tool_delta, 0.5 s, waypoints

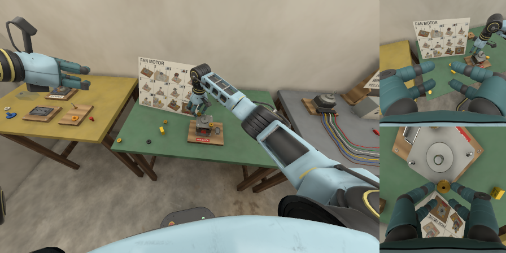R 43 503 489, -1 100 0, -85 -1 -52, 28, tips 19 -22 131, 19 22 131, -19 19 130, -19 -19 130. L -302 206 349, 35 57 74, 90 0 -43, 24, tips 19 20 109, 19 -20 109, -19 -20 109, -19 20 109. Base. Camera 1443, 0 79 61, 100 0 0

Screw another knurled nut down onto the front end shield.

R511516500500500377492t500505500i500496501m500498501r500502501 L500500501500500500500t500500500i500500500m500500500r500500500 B500500499
